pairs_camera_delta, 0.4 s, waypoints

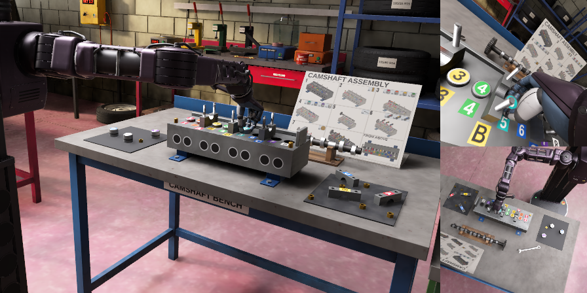R 77 -56 1254, -9 94 34, 65 -20 73, 25, tips 11 20 104, 20 58 105, 5 58 106, -8 36 47, -18 35 42. Base. Camera 445, 5 -95 -31

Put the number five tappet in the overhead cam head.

position x=-1 y=-3 z=-1 rotation rx=+0.0 ry=+0.2 rz=+0.1 grip=+13 thumb thumb_x=+0 thumb_y=-10 thumb_z=+0 index index_x=+0 index_y=+10 index_z=+0 middle middle_x=+0 middle_y=+10 middle_z=+0 ring ring_x=+0 ring_y=+0 ring_z=+0 little little_x=+0 little_y=+0 little_z=+0 | base forward=+0 left=+0 turn_left=+0.0
